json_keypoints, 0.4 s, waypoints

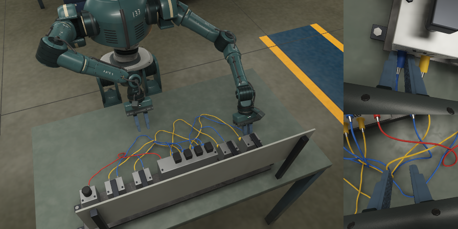R 489 -40 146, 51 0 -86, 0 -100 0, 28. L 630 403 54, 47 2 -88, 1 -100 -1, 13. Base. Camera 1151 -148 1056, -59 21 -78, 34 94 0
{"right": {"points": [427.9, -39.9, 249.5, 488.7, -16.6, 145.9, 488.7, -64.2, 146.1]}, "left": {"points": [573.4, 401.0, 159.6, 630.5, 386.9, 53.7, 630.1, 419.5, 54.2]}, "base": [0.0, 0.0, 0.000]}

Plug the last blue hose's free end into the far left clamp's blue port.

{"right": {"points": [429.4, -40.0, 249.0, 490.1, -16.7, 145.3, 490.0, -64.3, 145.5]}, "left": {"points": [567.4, 400.5, 158.3, 626.3, 392.5, 53.5, 626.0, 412.7, 53.8]}, "base": [0.3, 0.0, -0.001]}
